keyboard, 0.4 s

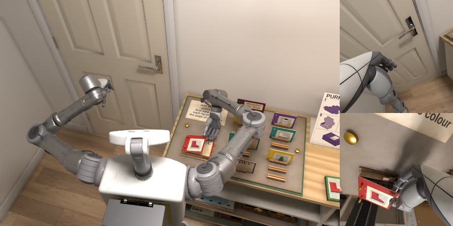R 106 1436 983, -51 15 -85, 31 95 -1, 14, tips 16 35 135, 25 65 135, 7 65 135, -11 65 131. L -412 1233 1127, 0 100 0, -15 0 -99, 104, tips 9 10 133, 25 -112 135, 7 -113 135, -11 -113 131. Base. Camera 1523, -5 78 63, 100 6 0

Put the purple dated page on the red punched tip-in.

R> d24 r50 w14 i7 q1 l1 z3 L> w1
